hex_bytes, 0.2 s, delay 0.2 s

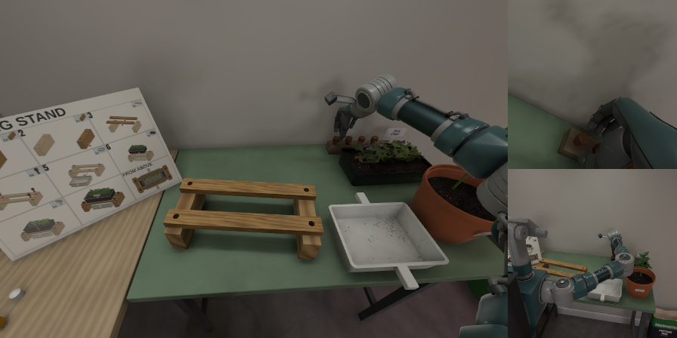R 304 387 600, 2 100 5, 11 -5 99, 34, tips 15 22 124, 21 71 125, 4 71 125, -13 72 122, -28 74 109. Base. Head -3 43. Camera 475, 0 68 73, 100 0 0

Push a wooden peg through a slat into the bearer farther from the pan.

80581C884800800800A50800800800800800800800800800800800800800800800800800800800800
